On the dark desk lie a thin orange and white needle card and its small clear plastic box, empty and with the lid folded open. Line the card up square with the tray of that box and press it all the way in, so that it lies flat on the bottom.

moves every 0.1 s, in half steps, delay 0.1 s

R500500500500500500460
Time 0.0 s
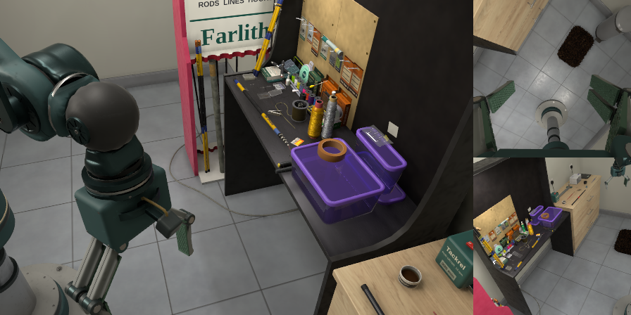C541 R466646341507599486439493421164e343492420

R505504517500500498460
R515512544499502496460
R526520575496504488500
R536526600494506475460
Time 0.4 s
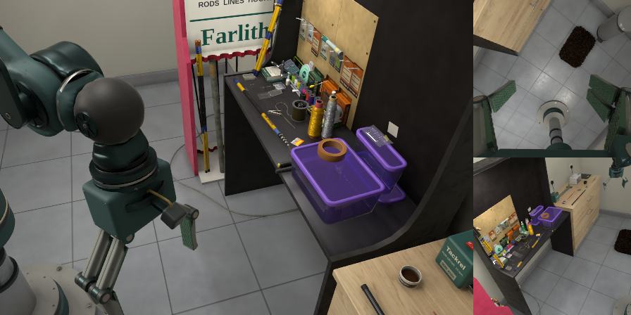C541 R469648347510598485438494422152e343491421

R538526612494510462460
R540526611499512456460
R539524609505514451460
R539524607510516448465
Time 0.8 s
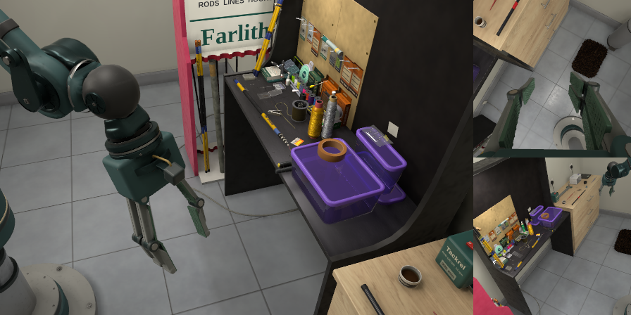C541 R477654371534591478432509427074e338488430

R539524607517516451500
R541524607524518458500
R541524609531520467500
R541526611535520478500
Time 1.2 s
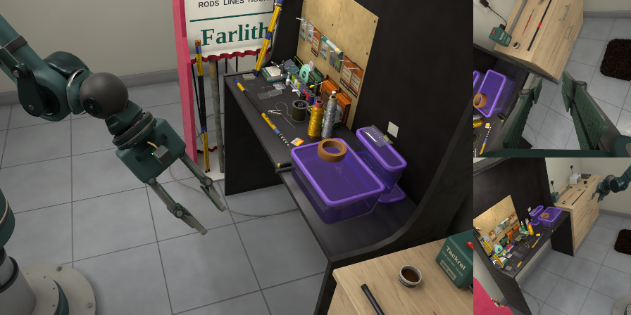C541 R486659394560577481430540441050e340488435

R542526613538522486500
R544526613541522492500
R541526611542522494500
R545528610542524496500
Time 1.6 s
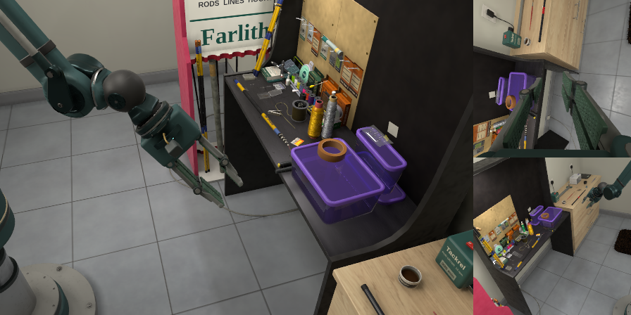C541 R496665418566574489427560468050e349491439

R546528612542524498500
R545528610542524499500
R543528611541526504500
R545528610540526510500
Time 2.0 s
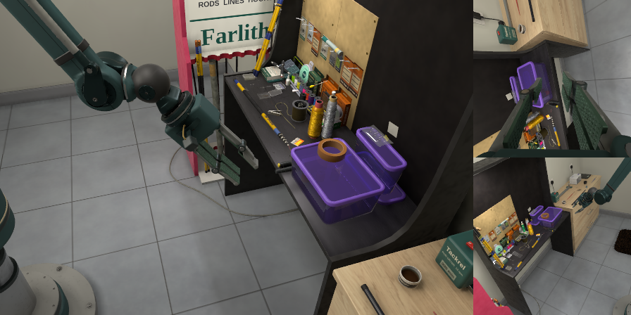C541 R506671442566575497425566503050e360496445

R547528610537526517500
R547528606532526523500
R547530606529526530500
R551530605525526533500
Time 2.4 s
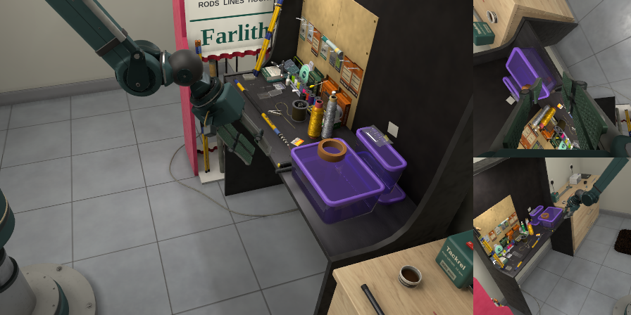C541 R516677466555583502421551535050e370501453

R551532605520524535500
R551532605514524538500
R555534605510524537500
R556536603506522536500
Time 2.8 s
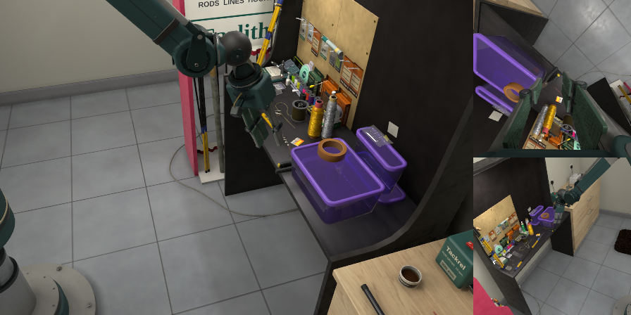C541 R527684489531595504421524556050e384511463

R558538598501518532500
R557536592500512528500
R558538586499508522500
R561542580498506516500
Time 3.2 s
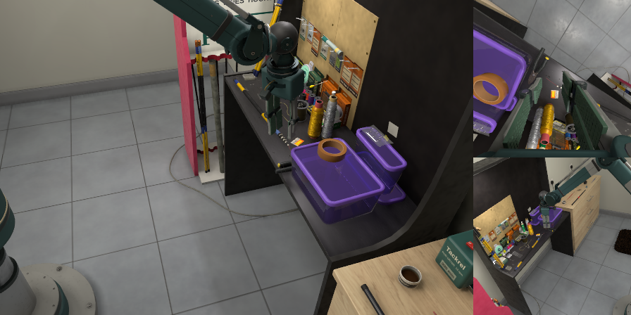C541 R540692510508600501425505566050e402531474

R563546577498504510500
R562544561501500504500
R556542548
R545534527
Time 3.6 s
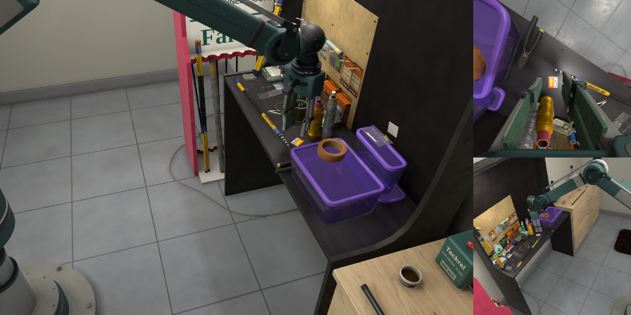C541 R553701525498600499426499568050e417553484

R533526517
R519512505
hold
hold
